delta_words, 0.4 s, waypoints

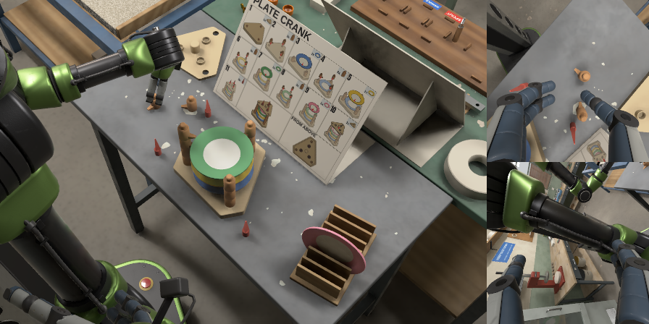R -189 599 203, -76 32 57, 51 83 21, 126, tips 0 -75 146, 12 74 147, -12 74 147. L -217 1056 907, -25 97 1, 14 2 99, 38, tips 0 28 146, 12 -27 146, -12 -27 146. Base. Camera 2019, 0 84 55, 100 0 0

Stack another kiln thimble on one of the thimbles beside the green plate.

R right 0 L left 22 down 44 away 44 tipaway 1 ccw 11 open 1t500500500i500500500m500500500 B500500500
